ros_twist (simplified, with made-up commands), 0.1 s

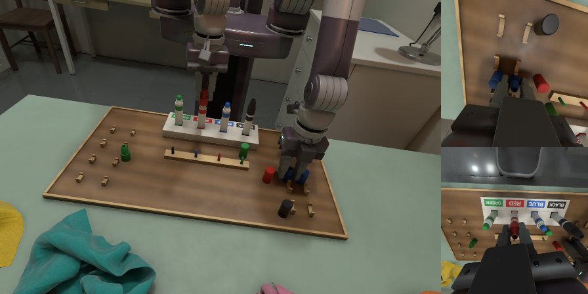R 373 -20 141, 0 0 -100, -25 97 0, 21. L 499 227 35, 1 0 -100, 8 -100 0, 28. Base. Camera 941 51 465, -75 -1 -66, -12 99 12

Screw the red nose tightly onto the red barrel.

right_twist: {linear: {x: 0.000, y: 0.000, z: 0.000}, angular: {x: 0.00, y: 0.00, z: 0.00}}
right_gripper: {position: 0.000}
left_twist: {linear: {x: 0.003, y: -0.002, z: -0.002}, angular: {x: 0.00, y: 0.00, z: 0.00}}
left_gripper: {position: 0.001}
cmd_vel: {linear: {x: 0.000, y: 0.000}, angular: {z: 0.00}}
